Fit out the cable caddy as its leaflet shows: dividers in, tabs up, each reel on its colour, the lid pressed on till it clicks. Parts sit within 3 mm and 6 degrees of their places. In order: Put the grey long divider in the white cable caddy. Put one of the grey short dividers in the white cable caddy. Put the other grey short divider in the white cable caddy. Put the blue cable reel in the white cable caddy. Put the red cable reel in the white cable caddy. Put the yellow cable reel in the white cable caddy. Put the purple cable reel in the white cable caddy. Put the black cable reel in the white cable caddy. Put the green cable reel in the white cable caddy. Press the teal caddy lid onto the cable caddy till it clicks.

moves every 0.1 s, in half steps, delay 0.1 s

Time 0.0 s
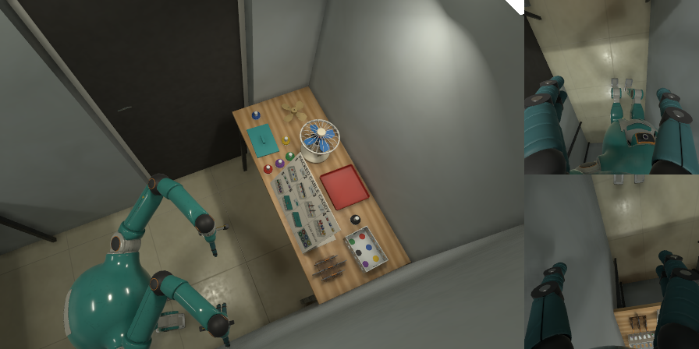C566 R466863241500600500478500597126t500425646i512574647m488574647e406832278 L447859330500600499524499403126t500575645i512426647m488426647e393821376

hold
R500494500e510512502 L500494500e507508504
R498478500e523522506 L498478500e521516507
R498462500500500498500e524508504 L499462498e525510506
R500450500e511476497 L499450498500500498500e525500500
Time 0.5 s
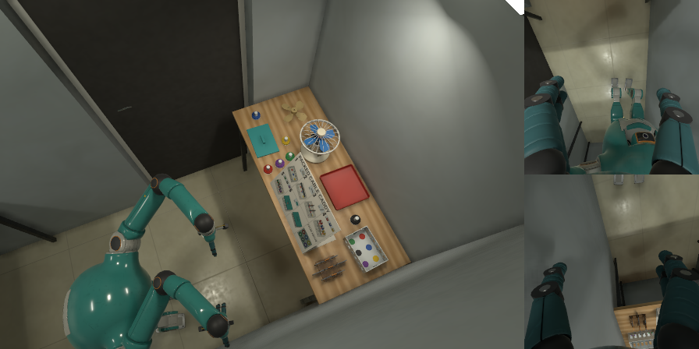C566 R465859241500600500478500598126t500425646i512574647m488574647e409834278 L447855330501600500524499403126t500575645i512426647m488426647e395823377

R498444500e502458492 L498444500e524496496
R498452500e498456493 L500452500e518490494
R500462500e497460495 L502462500e512484495
R502470500e497464495 L502472500e505478497
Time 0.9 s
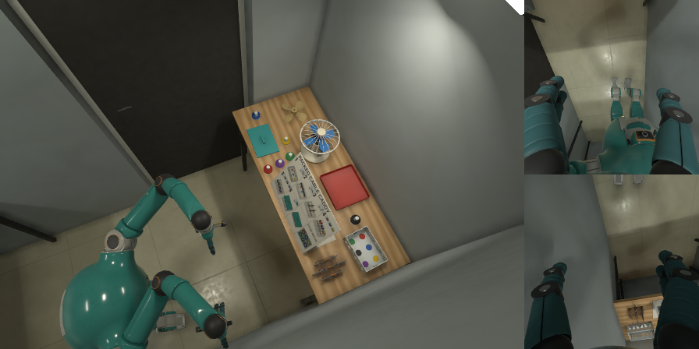C566 R465848241501600500478500598126t500425646i512574647m488574647e410827277 L446844330502600500524499403126t500575645i512426647m488426647e399821376

R504484501500500502500e499472498 L502486500500500502500e498476500
R504500501 L502500499
L502504500
R500504500
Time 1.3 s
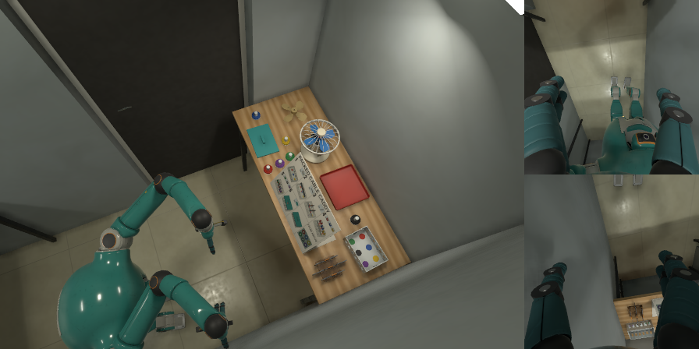C566 R466846241500600500478500597126t500425646i512574647m488574647e409821277 L447842330501600500524499403126t500575645i512426647m488426647e400817376

hold
hold
R498482501t500507500i500493500m500493500e497484495
R499466504t500512500i500488500m500488500e494468490
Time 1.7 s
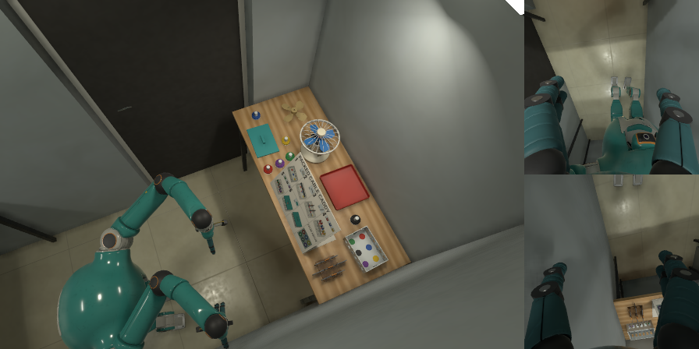C566 R466845241500600500478500598126t500425646i512573647m488573647e409822277 L447841330501600500524499403126t500575645i512426647m488426647e400818376

R500462502502502500500t500511500i500489500m500489500e495466488
R500468498t500509499i500490499m500490499e497468487
R501484496t500507500i500489500m500489500e498480491
R500494498t500506500i500489500m500489500
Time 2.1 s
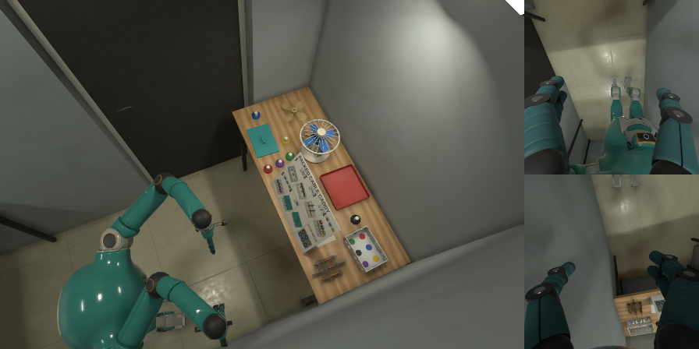C566 R466838241500600500479500598103t500439646i512559647m488559647e408815275 L447842330501600500524499403126t500575645i512426647m488426647e400818376

Rt500506500i500488500m500488500
Rt500507500i500489500m500489500
Rt500507500i500489500m500489500
Rt500508500i500488500m500488500
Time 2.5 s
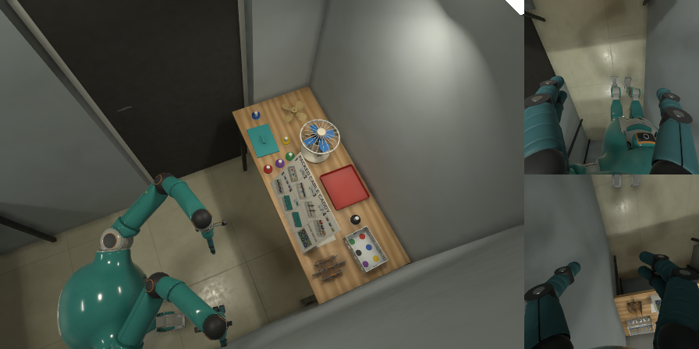C566 R466838241500600500479500598081t500447646i512545647m488545647e408814274 L447841330501600500524499403126t500575645i512426647m488426647e400818376

Rt500508500i500488500m500488500
Rt500509500i500488500m500488500
Rt500509500i500488500m500488500
Rt500509500i500488500m500488500
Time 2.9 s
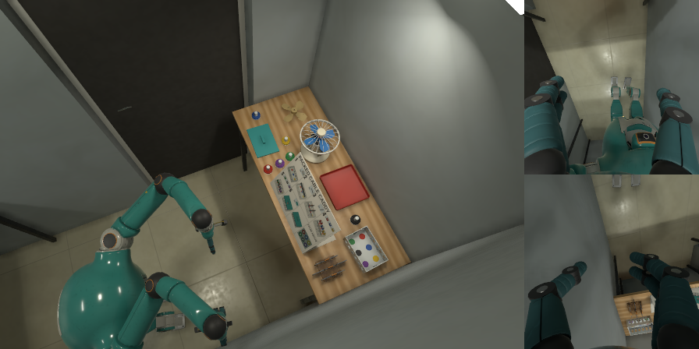C566 R466838241500600500479500598058t500456646i512532647m488532647e408814274 L447841330501600500524499403126t500575645i512426647m488426647e400818376

Rt500512500i500487500m500487500
Rt500512500i500494500m500494500
Rt500512500i500494500m500494500
R500494500t500513500i500496500m500496500 L500494500
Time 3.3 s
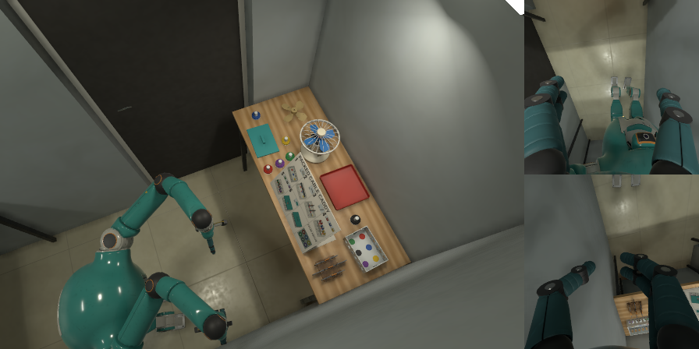C566 R466838241500600500479500598033t500470646i512520647m488520647e408814274 L447841330501600500524499403126t500575645i512426647m488426647e400818376

R496476499500500498500t500505499i500498499m500498499e494480499 L498476500e495478497
R494456499t500508497i500492497m500492497e491460496 L496456499500500498500e489458495
R496450499t500505500i500499500m500499500e489450493 L497450497e487450493
R500464500t500508498i500495499m500495499e494460492 L499466498e489460493
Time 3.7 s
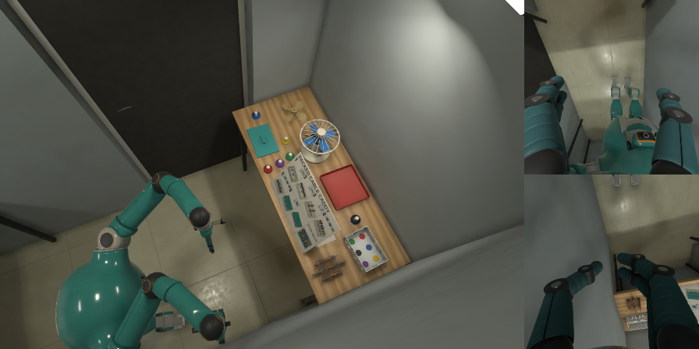C566 R465831241501600501479500598017t500480644i512514645m488514645e407809274 L446834330502600500524499403126t500575645i512426647m488426647e399813375

R506482501t500513495i500491497m500491497e499474494 L504482501500500502500e493474494
R508504502500500502500t500500501i500501500m500501500 L507504504499500504500e503498497
R506508501500500502500i500505501m500505501
hold
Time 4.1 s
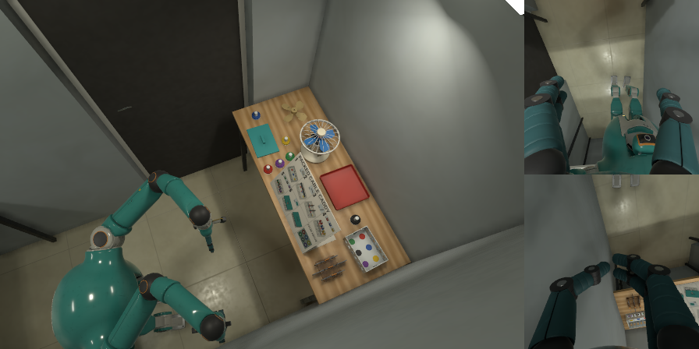C566 R466828241500600500479500598006t500487643i512511645m488511645e406803272 L447832330500600499524499403126t500575645i512426647m488426647e397807374

hold
Ri500501501m500501501
hold
B504500503
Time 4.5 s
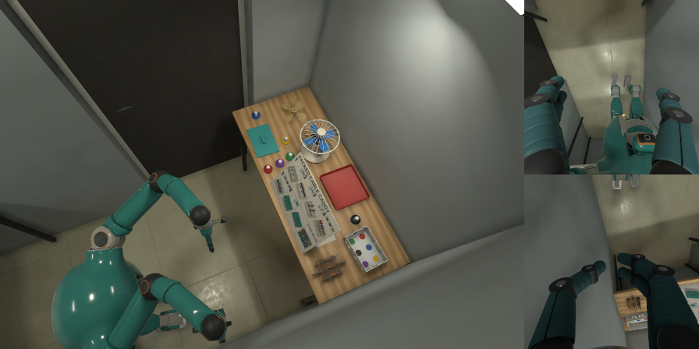C566 R466828241500600500479500598016t500483646i512516646m488516646e407804272 L447831330500600499524499403126t500575645i512426647m488426647e398808374

B511500509
B520501515
B527501521
B534501526
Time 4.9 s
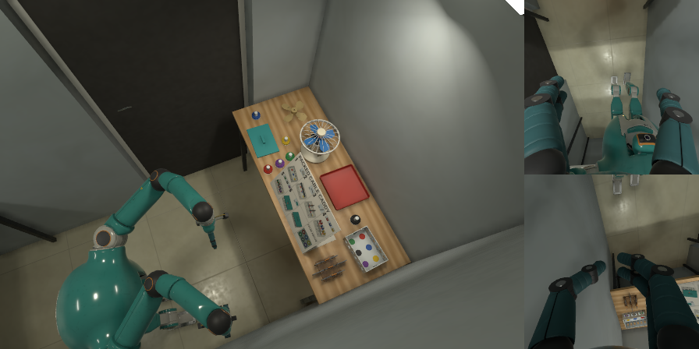C566 R472828247500600501475500597015t500483646i512516647m488516647e411804275 L450831335501600500527499404126t500575645i512426647m488426647e399808376

R502500501 B540502531
B546502535
B551503539
B557503544
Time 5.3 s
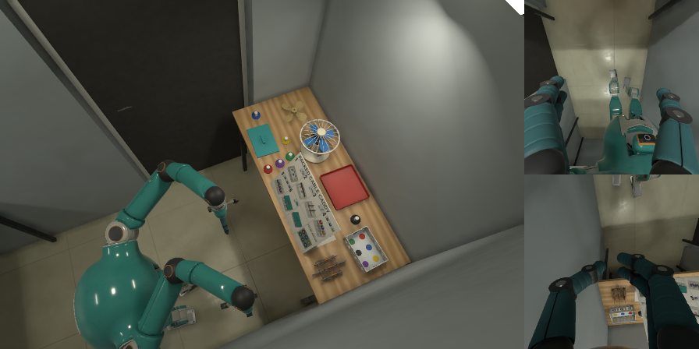C566 R490828265500600500466500594015t500483646i512516647m488516647e426804287 L460831351501600500536499407126t500575645i512426647m488426647e405808386

B561504547
B564504550
B566504552
B568505553
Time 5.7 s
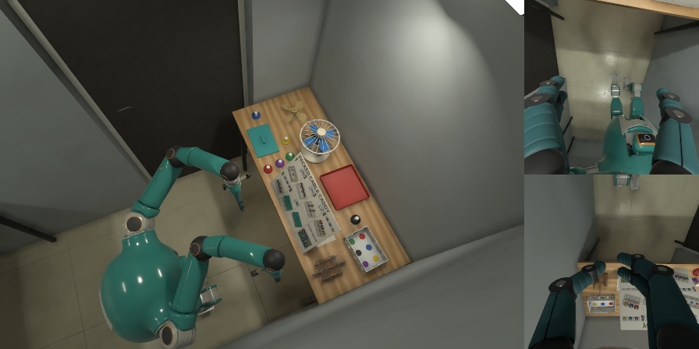C566 R514828296500600500452500588015t500483646i512516647m488516647e447804307 L472831376501600500550499413126t500575645i512426647m488426647e412808402

B570505554
B571505555
R500500503 B570504554
B569504553
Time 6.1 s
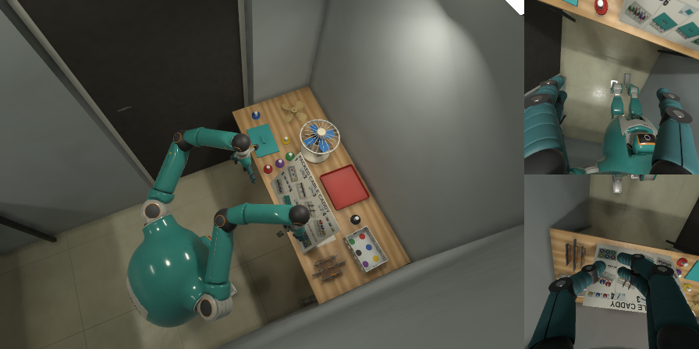C566 R535828335500600500438500579015t500483646i512516647m488516647e467804334 L480831407501600500564499423126t500575645i512426647m488426647e416808422

B566504551
B564505549
B560504547
B555503543
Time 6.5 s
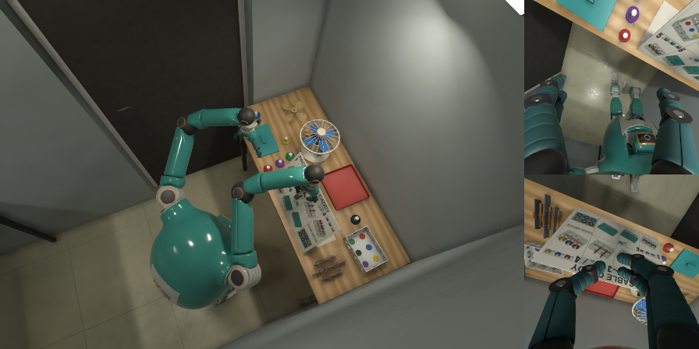C566 R549828374500600500427500568015t500483646i512516647m488516647e482804363 L483831436501600500575499434126t500575645i512426647m488426647e418808442

B551503540
B545502535
B539502530
B532501525
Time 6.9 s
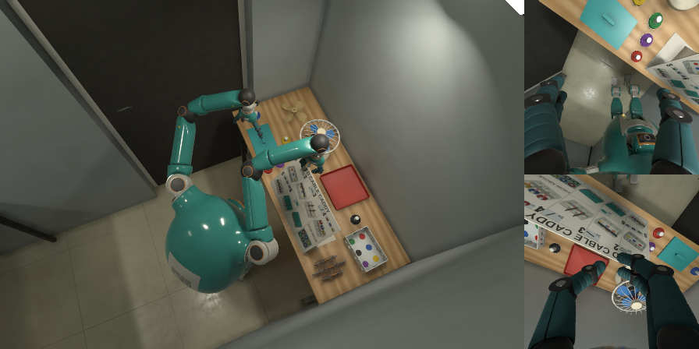C566 R555828404500600500419500559015t500483646i512516647m488516647e490804386 L482832458501600500582499443126t500575645i512426647m488426647e416808457

B525501520
B518500514
B511500508
hold
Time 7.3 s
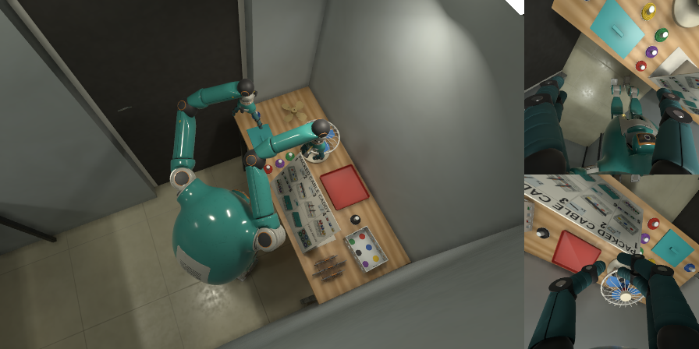C566 R557828418500600500416500555015t500483646i512516647m488516647e493804398 L481832468501600500585499447126t500575645i512426647m488426647e415808464

hold
R500506474500504500500e490494495
R506516449500506500500e484494493
R511524427501508502500
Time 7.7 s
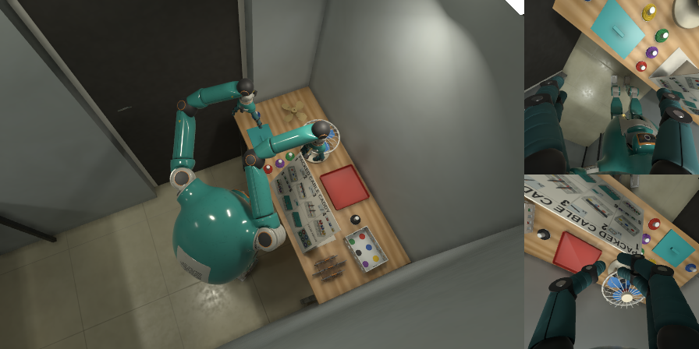C566 R557829414500600500417500556015t500483646i512516647m488516647e492803399 L481831468501600500585499448126t500575645i512426647m488426647e415807465

R515530411501512502500
R516530403500514500500
R514530400500514500500
R515532399501512502500e511488498
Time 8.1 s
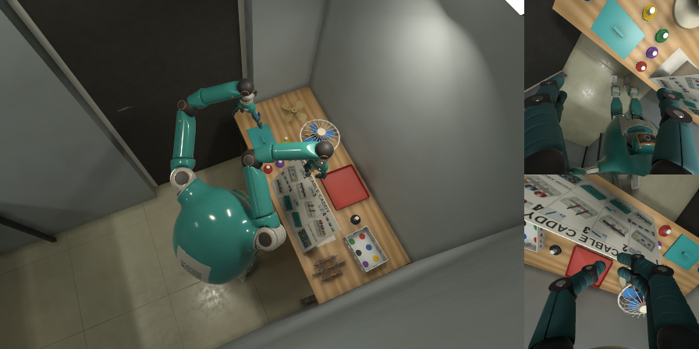C566 R560835395499600502423498563015t500483646i512516647m488516647e490804398 L481831468501600500585499447126t500575645i512426647m488426647e415807465

R515532399499512503500e521480496
R516532401498514501500e527480498
R516532401500514500500
R516534401500512500500
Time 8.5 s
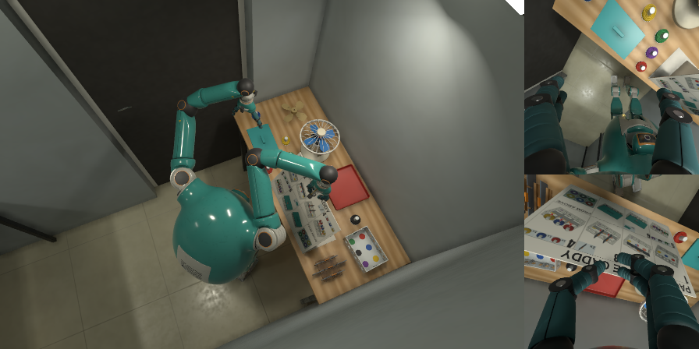C566 R563843373497600503429496570015t500483646i512516647m488516647e494800398 L481831468501600500585499448126t500575645i512426647m488426647e415807465

R518536400498512501500
R519534401498514501500e565470491
R519534401500514500500e576464482
R521534400500514500500e588464474
